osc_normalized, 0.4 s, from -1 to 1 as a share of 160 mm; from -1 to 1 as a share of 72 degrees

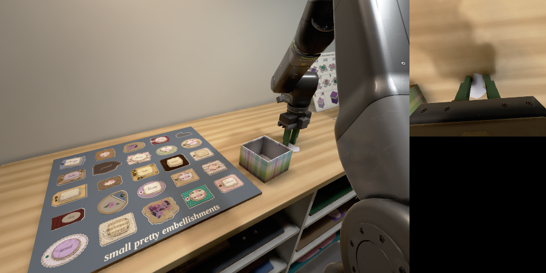R 495 -372 12, 1 0 -100, -3 -100 0, 28. Base. Camera 84 215 403, 77 -41 -49, -48 -88 -1

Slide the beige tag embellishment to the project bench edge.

[-0.172, 0.011, 0.000, -0.002, -0.002, 0.130, 0.49, 0.000, 0.000, 0.000]
